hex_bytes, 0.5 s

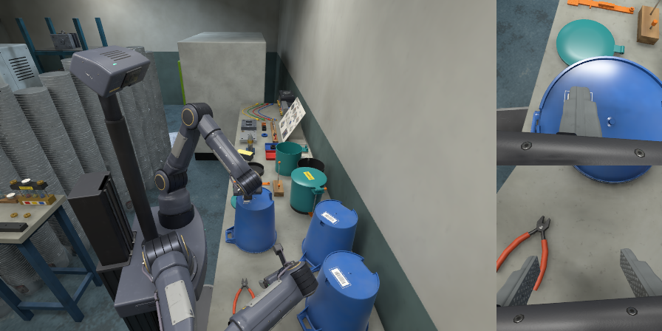R 89 772 497, -23 80 55, 87 -8 49, 86. L -8 650 810, -6 73 68, 100 0 9, 0. Base. Camera 908, 0 54 84, 100 0 0

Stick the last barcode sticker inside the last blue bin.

959A7B2855E27DD92C0C87D27FB82F800800800FF7800800800
